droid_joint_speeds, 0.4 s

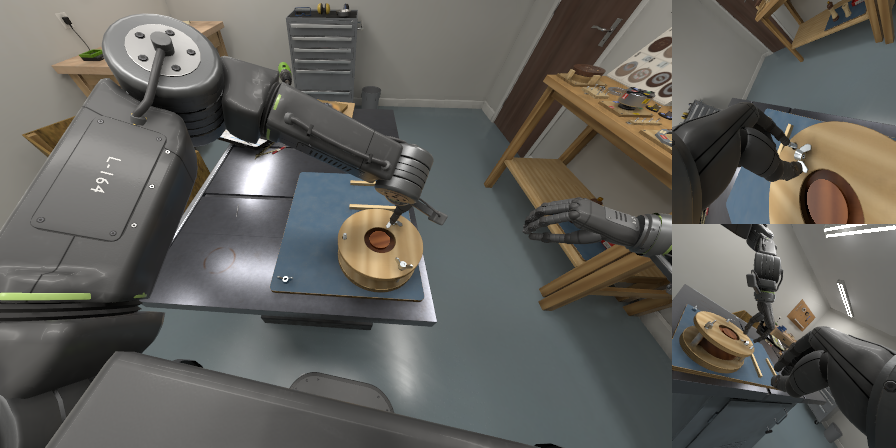R joints 122 93 -128 107 158 -50 -81, 441 -303 181, 24 52 -82, 35 74 58, 5, tips 13 31 104, 17 48 105, 3 49 105, -11 49 103, -23 51 92. L joints 113 9 -115 104 68 -60 79, 493 -66 126, 3 13 -99, -91 42 3, 16, tips 13 -17 105, 13 -55 106, 5 -36 62, -8 -34 55, -18 -32 50. Torso joints 720. Base. Camera 128 12 515, 62 12 -78, 18 -98 0

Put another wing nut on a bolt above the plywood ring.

[0.00, 0.00, 0.00, 0.00, 0.00, 0.00, 0.00, 0.93, 0.000, 0.000, 0.000, 0.000, 0.000, 0.000, 0.000, 0.000, 0.000, 0.000, 0.000, 0.000, 0.000, 0.000, 0.000, 0.01, -0.15, 0.01, -0.09, 0.12, -0.41, 0.83, 0.89, 0.000, -0.008, 0.000, 0.000, -0.002, -0.002, 0.000, 0.000, 0.000, 0.000, 0.000, 0.000, 0.000, 0.000, 0.000, 0.000, 0.000, 0.000, 0.000]
